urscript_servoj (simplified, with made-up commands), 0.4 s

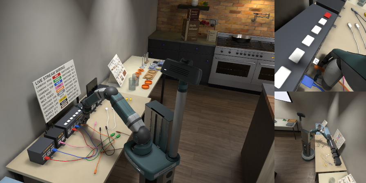R joints 79 50 81 35 77, 220 -619 887, 59 5 -81, -70 -46 -54, 1, tips 18 34 106, 19 56 108, 6 46 62. Torso joints 647. Base. Camera 752 862 2043, -53 -70 -48, -81 58 3
servoj([1.3742, 0.8746, 1.4187, 0.6063, 1.3479])
rq_move(251)
set_thumb([0.018, 0.034, 0.106])
set_index([0.019, 0.056, 0.108])
set_middle([0.006, 0.046, 0.062])
set_torso([0.647])
set_base([0.000, 0.000, 0.0000])

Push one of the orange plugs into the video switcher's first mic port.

servoj([1.3715, 0.8851, 1.3984, 0.6158, 1.3511])
rq_move(255)
set_thumb([0.019, 0.041, 0.102])
set_index([0.021, 0.048, 0.103])
set_base([0.000, 0.000, 0.0003])
